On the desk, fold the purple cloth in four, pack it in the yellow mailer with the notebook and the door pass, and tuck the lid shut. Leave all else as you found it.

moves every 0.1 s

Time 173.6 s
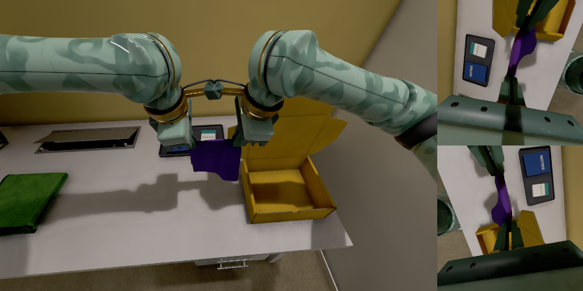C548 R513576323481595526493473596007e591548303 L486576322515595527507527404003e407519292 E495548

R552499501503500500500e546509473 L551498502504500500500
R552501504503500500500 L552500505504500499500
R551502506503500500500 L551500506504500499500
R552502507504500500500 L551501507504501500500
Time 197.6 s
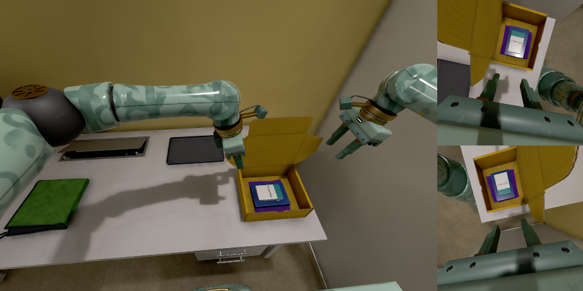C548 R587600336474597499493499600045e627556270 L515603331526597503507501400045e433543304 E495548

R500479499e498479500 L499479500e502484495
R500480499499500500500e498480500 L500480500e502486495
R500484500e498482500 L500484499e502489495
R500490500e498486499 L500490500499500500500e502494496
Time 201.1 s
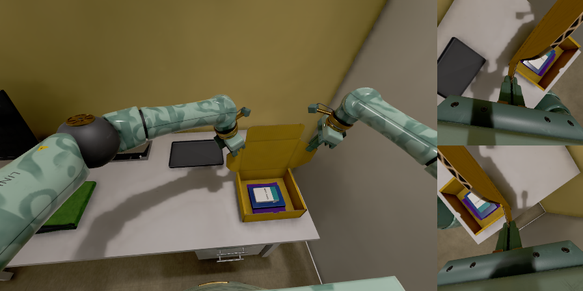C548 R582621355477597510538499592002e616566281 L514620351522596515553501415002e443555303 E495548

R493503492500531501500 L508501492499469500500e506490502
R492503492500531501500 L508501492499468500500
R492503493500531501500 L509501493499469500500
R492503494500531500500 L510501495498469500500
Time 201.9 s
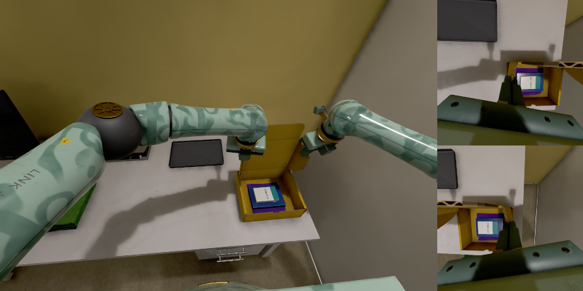C548 R575621350494596526597499525002e621565276 L521620347502596527600500492002e456548302 E495548

R494506493505524501500 L508504493504477500500
R497508489509517502500 L507506488508484499500e511492498
R500511483513510502500 L505508482513490500500e505494499
R503513479515505502500 L503511479516496501500e501505499
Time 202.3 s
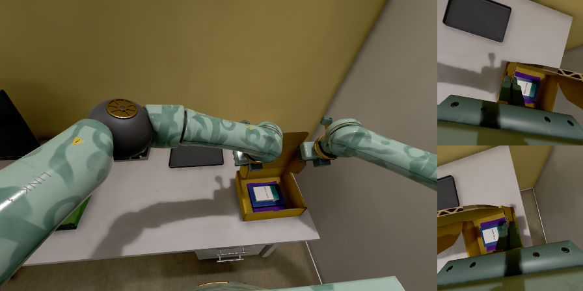C548 R574623345498591541600500505002e624565269 L523622342495591540599499513002e461545301 E495548

R504515478517502502500 L502512478517499501500e500516498
R504516479518501502500 L502513478518500501500e502525495
R504517479518501502500 L502514479518500501500e504533492
R504517480517501502500 L502515481518499501500e506537489
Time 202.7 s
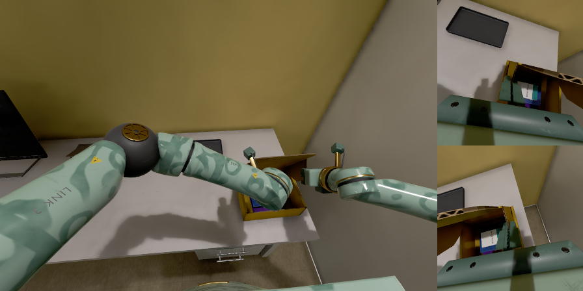C548 R575630335495573568600502504002e630564256 L524629332493575566599498512002e462555299 E495548

R503518481518501502500 L501516482519499501500e507541485
R503519482519501502500 L501517482521499502500e507546479
R503519484518501502500 L501517484520500501500e506547475
R503519486517501502500 L500517486520500501500e505544472
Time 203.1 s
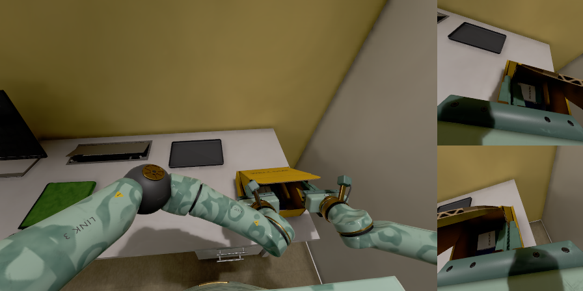C548 R575637328493551586600503506002e630569247 L525636325492553584599497512002e465574290 E495548

R502516488514501501500 L500515488517499501500e505537473
R502512491511501501500 L500511490513499501500e504528477
R501506495 L499505495508500500500e501515487
R501503498
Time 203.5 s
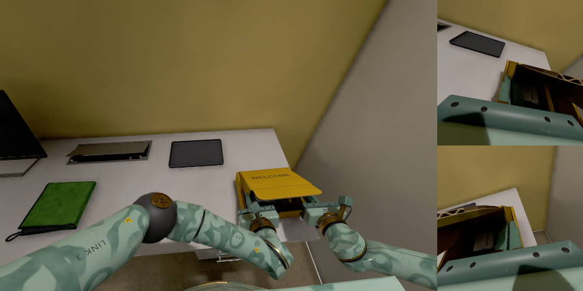C548 R575642324493538592600504506002e627576242 L525640321491540591599496511002e467586281 E495548

R501501500 L499500500
hold
hold
L499499500501500500520
hold
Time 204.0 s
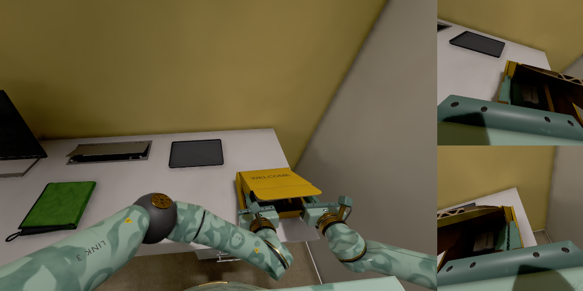C548 R575642324493538592600504506002e627576242 L525641321491540591599497511004e467586281 E495548

hold
hold
L500499498
L499496490501500499500e495508495
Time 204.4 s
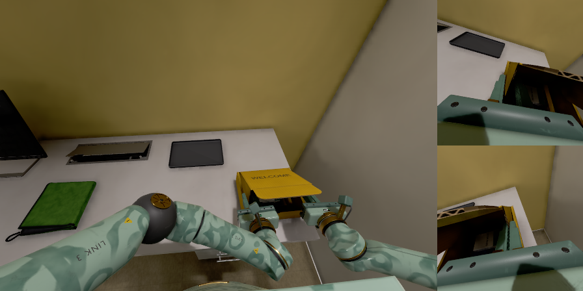C548 R576642324493539592600504506002e627576242 L525640321491539592599496511022e466586281 E495548

L497492482e488517491
L490490478501501500500e479522488
L481490480502502502528e470523488
L476493490505508505500e465515496
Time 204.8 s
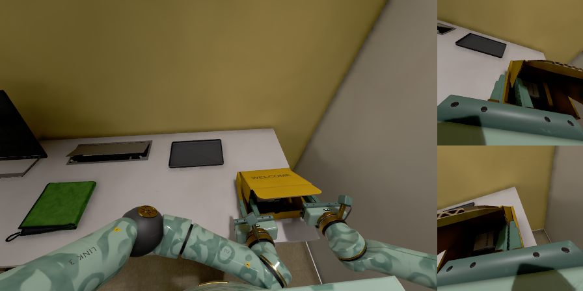C548 R576642325494539592600504506002e627576242 L522637313492539592599496510022e457594277 E495548

L477496499508515509500e463504506
L486497506510521512500e468493515
L494497508512526515500e473485519
L497497508513528517500e474480521
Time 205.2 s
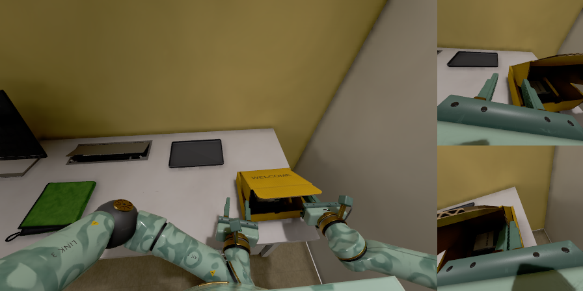C548 R576642324494539592600504505002e627576242 L514635314516525595597514480050e443592282 E495548

L498498508513529517500e475477520
L499499507513529516500e477476519
L501499506513528516540e481474519
L504499504512528516500e485473517
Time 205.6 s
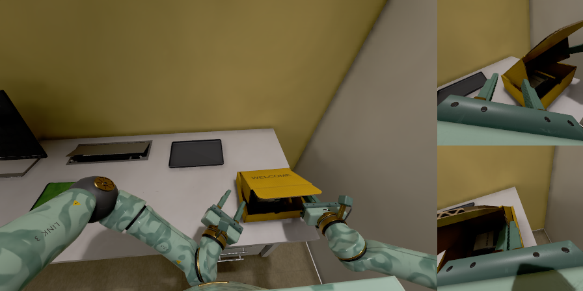C548 R576642324494539592600504505002e627576242 L514635317551516585573545448052e434582291 E495548

L507500504512529517500e487472516
L508501503513529517500e490472514
L507502503512528516500e493474512
L509502504511526514500e498476511
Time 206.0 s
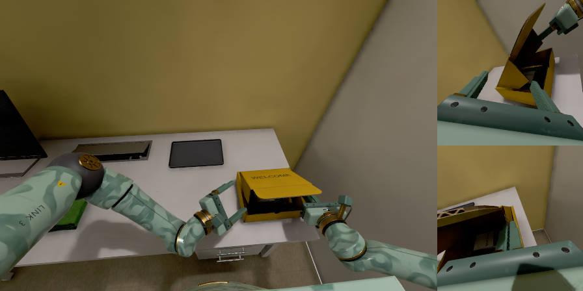C548 R576642324494539592600504505002e627576242 L517635318578518560532570436090e429570297 E495548

L512504505509523512500e504482508
L517505507506515509500e509493504
L521506510504508505500e512503500
L520505509501503502500e510510497
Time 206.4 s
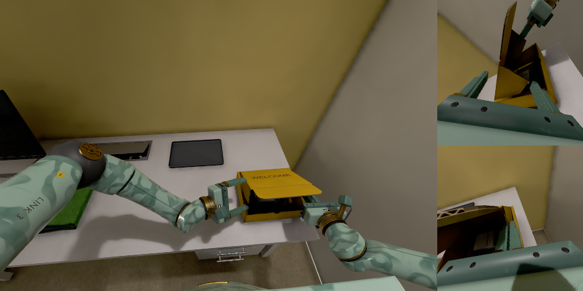C548 R576642324494539592600504505002e627576242 L524638322587525542506579440090e433567299 E495548

L515504507500501501500e505511496
L508502503e500509496
L503501501500500500474e498506497
Le497504498
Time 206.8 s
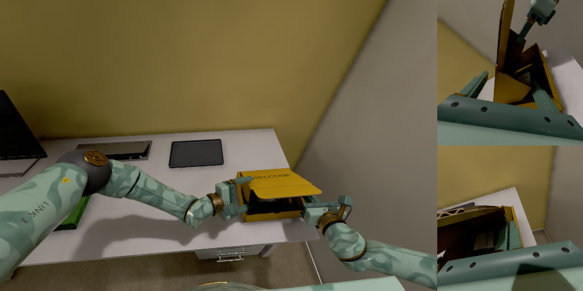C548 R576642324494539592600504505002e627576242 L528639323588525541505580440090e433571297 E495548

L500500501
L501499501
hold
R499500499501500501500 L501499500500499500492
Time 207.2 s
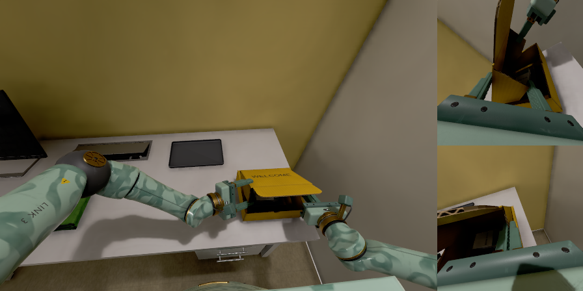C548 R576642325494539592600504505002e627576242 L528639324588525541505580440070e433571297 E495548

hold
hold
hold
R499499500500500500520
hold
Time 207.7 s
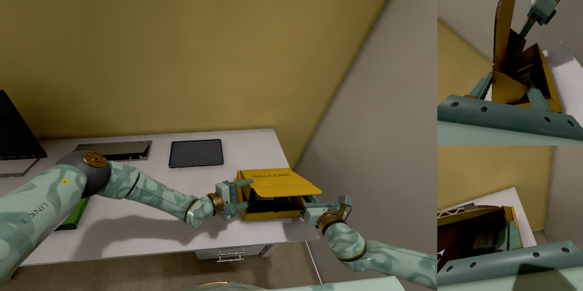C548 R576642325494539592600504505002e627576242 L528639324588525541505580440069e433571297 E495548

R499500500501499500500 L500499500500500500500
R500500500
R501497494
R502492484
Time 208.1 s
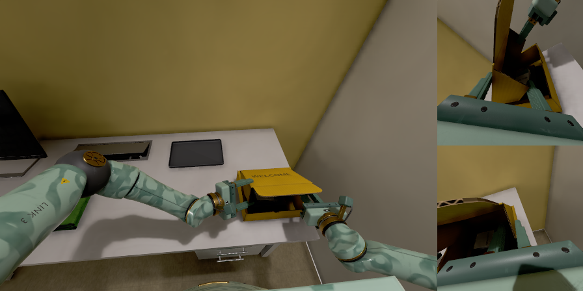C548 R576642324493539592600504505022e627576241 L528639324588525541505579439069e433571297 E495548

R508488478500500499500
R518488478
R524488485498498495500
R525487496496495488500 L500500500
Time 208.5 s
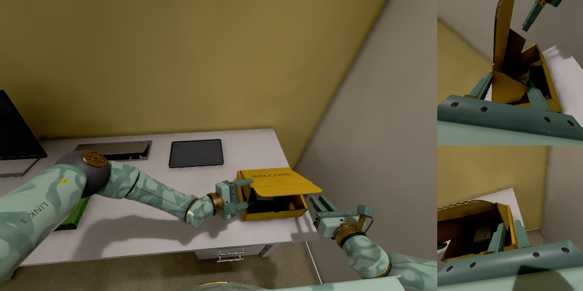C548 R582636315494540591600501507022e632564240 L528639324588525541505579439069e433571297 E495548

R520485504494491481500
R513481508492488474500
R506479508490486470500
R504477508489485469500
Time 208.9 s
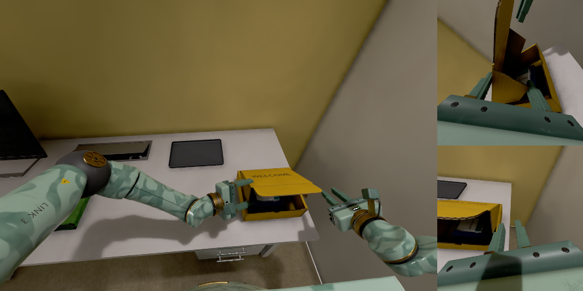C548 R589629318496553585591467525022e636549245 L528639324588525541506579439069e433571297 E495548

R503477510489485469500
R500478511487484470500
R496478513484483472500
R492479516481483474500
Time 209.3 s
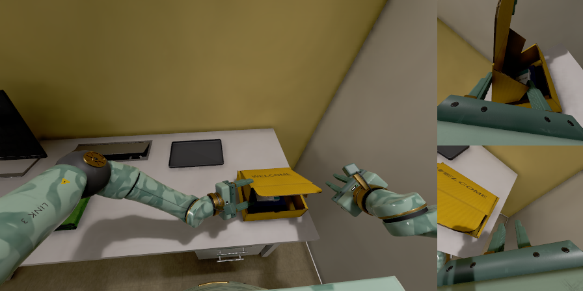C548 R589619323504569572560441553022e636541248 L528639324588525541506579439069e433571297 E495548

R489480517479483476500
R487480516477483477500
R481481512477481480500e478552536
R471484506478480485500e473539546
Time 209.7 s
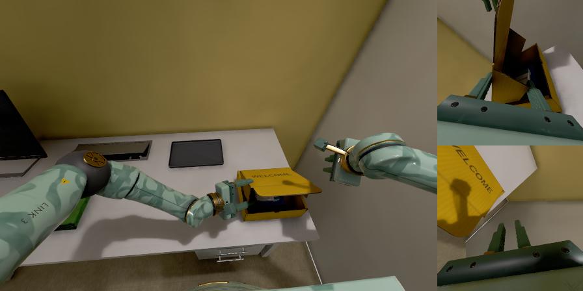C548 R583610330515586549523449583022e631561257 L528639324588525541506579439069e433571297 E495548

R459488500479480491540
R448493493481480498540
R445501488484484503531
R446511487489490506500
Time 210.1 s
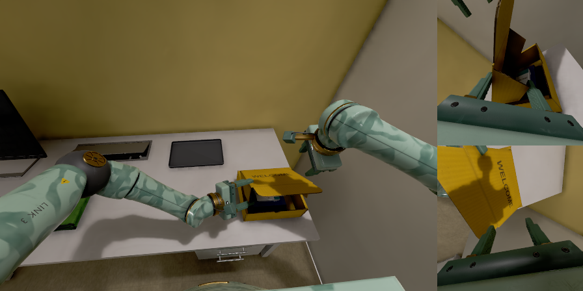C548 R565606329510595529496471596064e618570276 L528639324588525541506579439069e433571297 E495548

R452519488494495506500
R462522487497498505500e478524505
R474522485499499505500
R486520482
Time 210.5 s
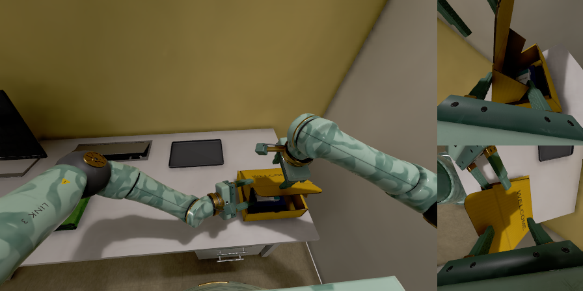C548 R545616323500598521491479597070e608579280 L528639324588525541506579439069e433571297 E495548

R495520483
R498523486
R500525491
R500526497
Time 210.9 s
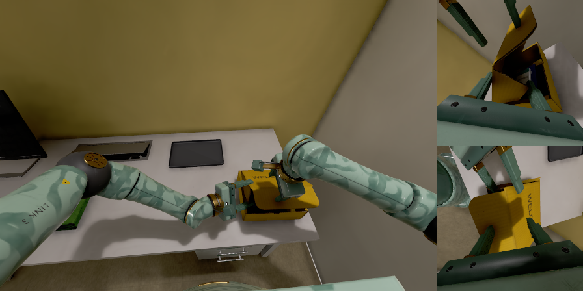C548 R544625318499598522491478597069e608584275 L528640323588525540505580440069e433572297 E495548

R500526503
R499524510499501500500
R499520516
R499515520499500501500
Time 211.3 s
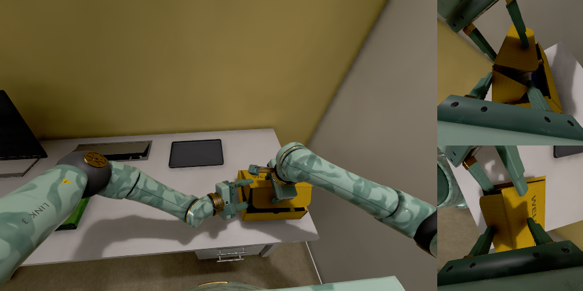C548 R543635322499598520492480598070e605588273 L528639324588525541505580440069e433571297 E495548

R499510521
R499505518
R499503510499500499500
R500502501494500499500
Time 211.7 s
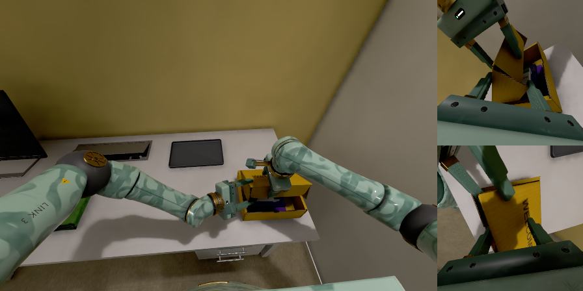C548 R543638328499599517491483598071e602589276 L528639324587526542505579439069e433571297 E495548

R501503495490501499500
R501503493488500499500
R501502495491500499500 L500499498501501499526e496504498
R501501497496500500497 L500499498500501499500e494505497
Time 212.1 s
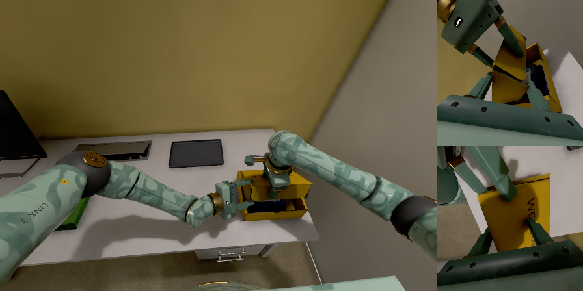C548 R543639326500600502491498600072e599588280 L528639324587526541506579439084e433572297 E495548

Le495504498
R501501498499500500490 L500499499500500500500
Le495504498
R500500499499500499508 L499499500
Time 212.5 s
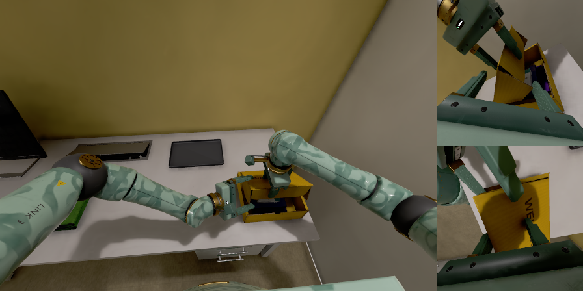C548 R543639326500600501492499600062e600588280 L528639323588526541506579438095e431573296 E495548

L494498497e488504496
R501501500500500500500 L486495493e477503494
R501502499501500500500 L475493489e466502491
R501504498503500500500 L469491486500500500500e459501488
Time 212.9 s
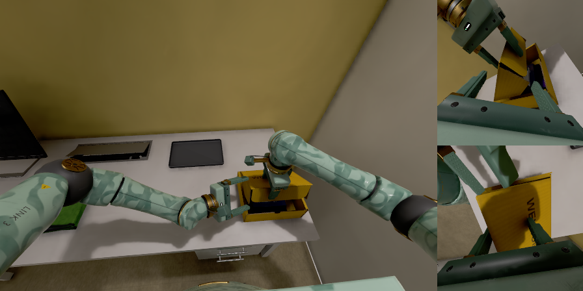C548 R543639326500600501492499600071e600588280 L522637321588526541505579438095e422574294 E495548

R501507497506500500500e503509487 L468490485e459499486
R501511495510500501500 L471491485
R501515494512500501500 L475491488500500500515
R501517494513500501500 L479493490e475497488
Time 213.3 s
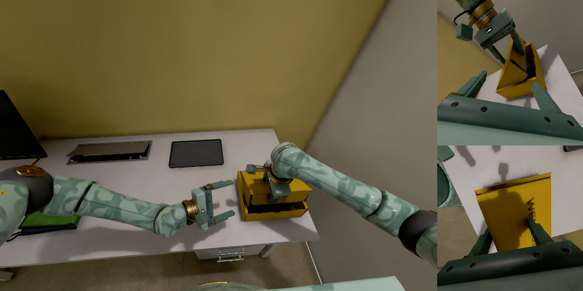C548 R543643324499599515492485598071e602592273 L509633315587526541505578438109e406573289 E495548

R501517494511500501504 L483495492e479500488
R501515493 L488497494e486500492
R501513493498500499500 L494497497
R501512491490500499500
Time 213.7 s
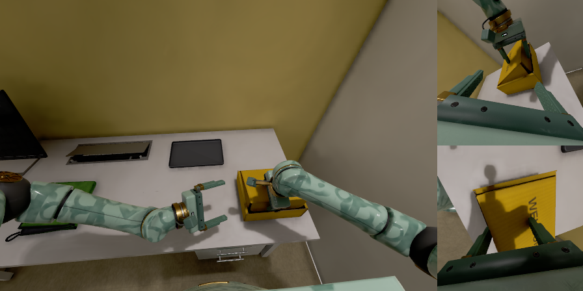C548 R543649322498597524492476597076e604594267 L504632312587526541505578438110e400572285 E495548

R501511491486500499514 L499499500
R501511492485500499500
R501511495487500499500 L500500500
R501510496491500499500
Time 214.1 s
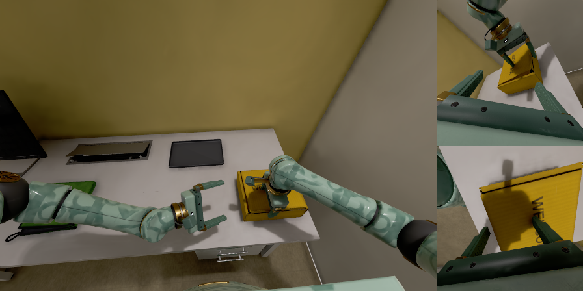C548 R544654319499600505492495600091e600595270 L503631312587526541505578438110e399572285 E495548

R500507497495500499500
R500504498
hold
hold
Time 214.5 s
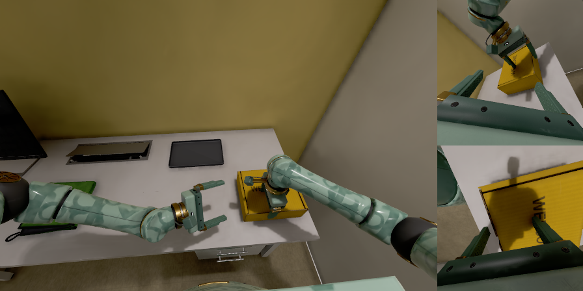C548 R544655319500600501492499600091e599595271 L503631312587526541505578438110e399572285 E495548

R501490498499500500519
R503478497
R508467496499503502500
R515463493499507503500
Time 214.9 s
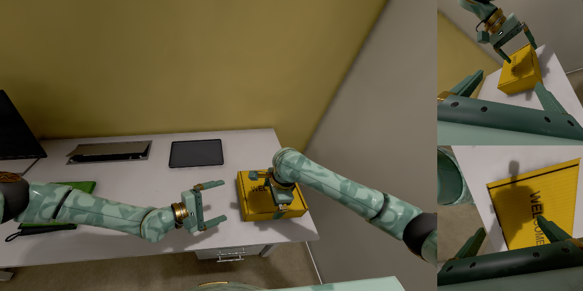C548 R546645317498600500495500600110e603591272 L504631312588526541505578438110e399572285 E495548

R525464488499511504500
R531468485500514505500
R534470484500515506500
R534471484500514506500
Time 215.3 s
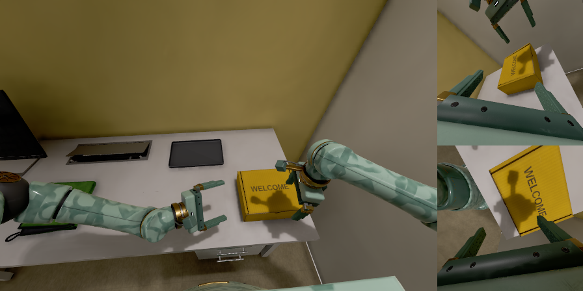C548 R560631311491600502515500599110e619579265 L503631312588526541505578438110e399572285 E495548

R529476486500512505500e530466474
R521483490500509504500
R511491495500505502500
hold
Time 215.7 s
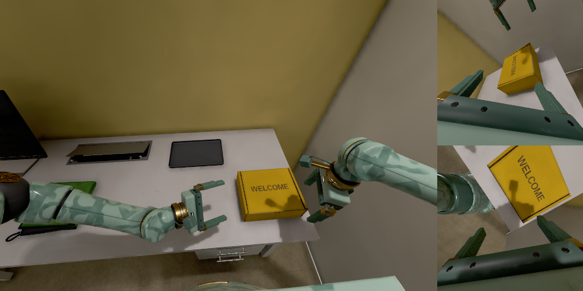C548 R567625307486599504526500596110e628567257 L503632312587526541505578438110e399572285 E495548

hold
hold
hold
hold
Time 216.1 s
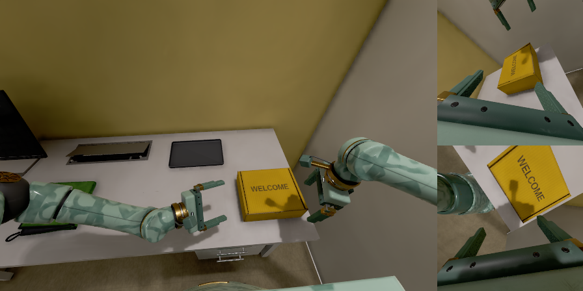C548 R567625307486599503526500596110e628567257 L503632312587526541505578438110e399572285 E495548

hold
hold
hold
hold
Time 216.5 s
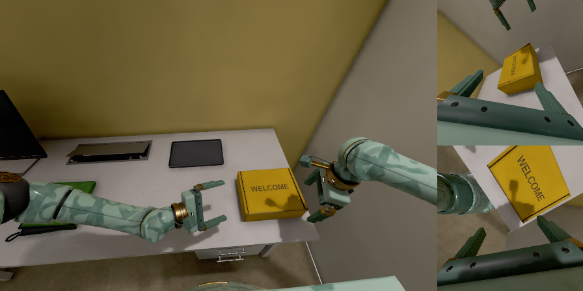C548 R567625307486599503526500596110e628567257 L503632312587526541505578438110e399572285 E495548

done
